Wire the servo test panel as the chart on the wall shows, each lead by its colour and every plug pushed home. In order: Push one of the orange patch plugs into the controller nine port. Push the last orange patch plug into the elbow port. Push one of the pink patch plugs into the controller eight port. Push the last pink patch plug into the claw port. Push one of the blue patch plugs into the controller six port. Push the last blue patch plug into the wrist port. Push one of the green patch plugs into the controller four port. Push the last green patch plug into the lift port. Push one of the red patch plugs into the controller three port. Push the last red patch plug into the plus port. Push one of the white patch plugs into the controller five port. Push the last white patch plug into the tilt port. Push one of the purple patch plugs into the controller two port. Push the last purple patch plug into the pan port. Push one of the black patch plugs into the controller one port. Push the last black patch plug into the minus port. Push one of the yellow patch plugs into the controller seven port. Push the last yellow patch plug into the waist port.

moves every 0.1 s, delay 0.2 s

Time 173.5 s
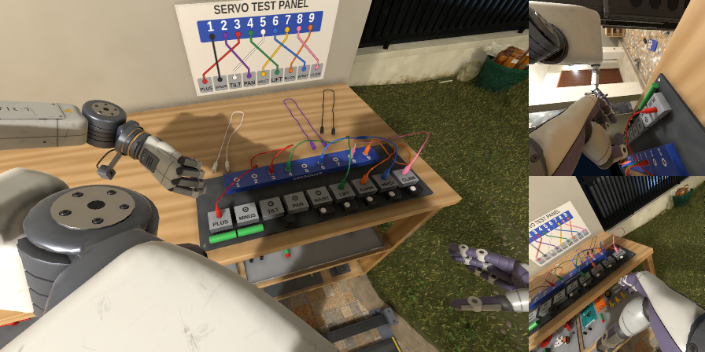C551 R587606281423553535549515586096t515488623i521606624m504606625r487607622l472604602e616586160 L464600330567569529449514585010t518471607i517435608m506457574r490460566l478461559e379531281 E540550

L490511527484488513500e500517518
L490510529483486513500e501517519
L490508531483484514500e502517519
L491507532483483514500e504517521
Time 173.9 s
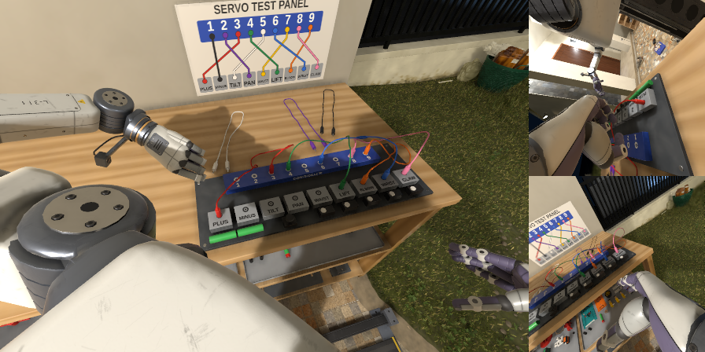C551 R587606281423553535549515586096t515488623i521606624m504606625r487607622l472604602e616585160 L459605340551583522434522571010t518471607i517435608m506457574r490460566l478461559e378538289 E540550

L492505533483482514500e505517522
L494503533483481514500e506515522
L495501532483480513500e507511521
L496500531484479512500e508512521
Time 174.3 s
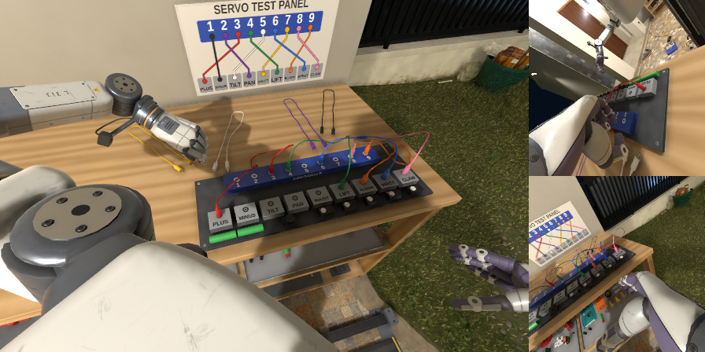C551 R587606281423553535549515586096t515488623i521606624m504606625r487607622l472604602e616585160 L454608355527596507412522542010t518471607i517435608m506457574r490460566l478461559e380545298 E540550

L497498530486479511500e508510519
L499496529487479510500e508509518
L500496527488480509500e508507516
L500495525489481508500e508507516
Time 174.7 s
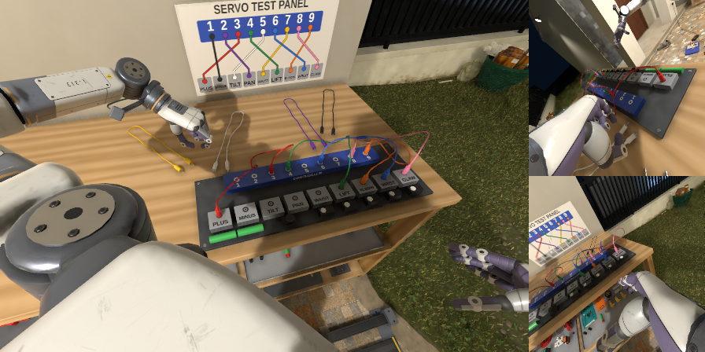C551 R587606281423553535549515586096t515488623i521606624m504606625r487607622l472604602e616586160 L452607367513599491401514510010t518471607i517435608m506457574r490460566l478461559e384549306 E540550

L500495522491483507500
L501494519492485506500
L501495515493488505500
L501496512495490503500
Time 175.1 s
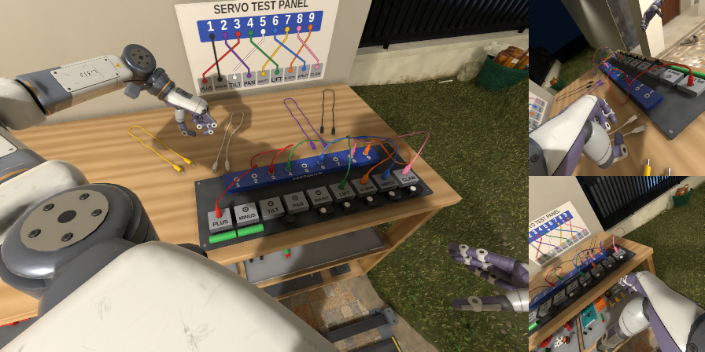C551 R587606281423553535549515586096t515488623i521606624m504606625r487607622l472604602e616585160 L452605375507598481401505487010t518471607i517435608m506457574r490460566l478461559e387551313 E540550

L501497509497492502500
L501498505498495501500
hold
L500500501
